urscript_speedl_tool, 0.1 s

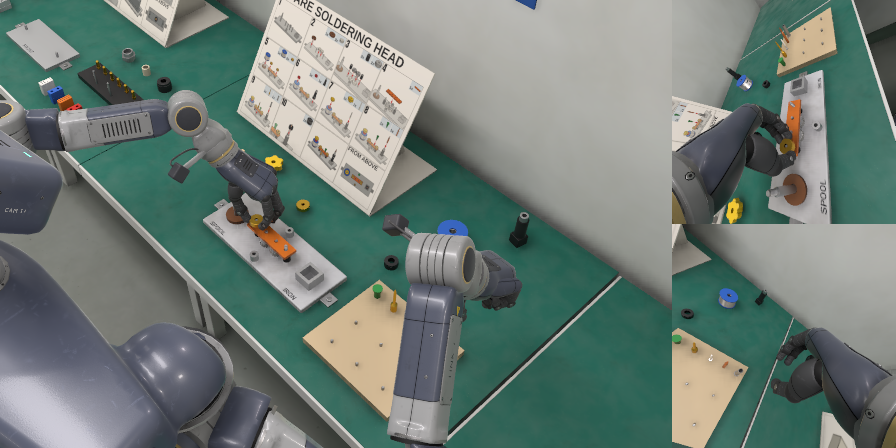R 193 905 653, 0 100 0, 74 0 67, 30, tips 15 24 124, 24 69 125, 6 69 125, -10 40 66, -22 39 59. L -152 1041 948, 0 100 0, -95 0 33, 18, tips 16 -30 124, 24 -62 125, 5 -63 125, -10 -40 63, -21 -39 57. Base. Camera 1097, 0 74 67, 100 0 0

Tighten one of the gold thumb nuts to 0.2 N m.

speedl(in_tool([0.000, 0.000, 0.000, 0.00, 0.00, 0.00]), a=5) # right
rq_move(174) # right
set_thumb([0.000, 0.000, 0.000]) # right
set_index([0.000, 0.000, 0.000]) # right
set_middle([0.000, 0.000, 0.000]) # right
set_ring([0.000, 0.000, 0.000]) # right
set_little([0.000, 0.000, 0.000]) # right
speedl(in_tool([0.000, 0.000, 0.000, -0.01, 0.00, 0.62]), a=5) # left
rq_move(248) # left
set_thumb([0.000, 0.000, 0.000]) # left
set_index([0.000, 0.000, 0.000]) # left
set_middle([0.000, 0.000, 0.000]) # left
set_ring([0.000, 0.000, 0.000]) # left
set_little([0.000, -0.010, -0.018]) # left
set_base([0.000, 0.000, 0.00])
